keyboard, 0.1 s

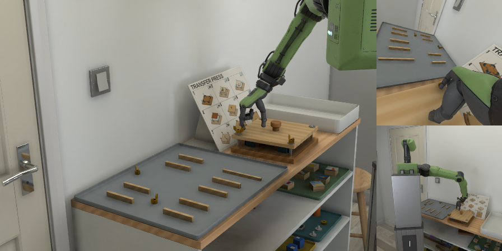R 224 663 1995, 9 99 -12, -98 6 -21, 40, tips 15 8 125, 15 83 125, 6 44 74, -10 40 66. Base. Camera 766, -1 31 95, 100 2 0

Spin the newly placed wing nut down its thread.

> a3 s4 j1 x1
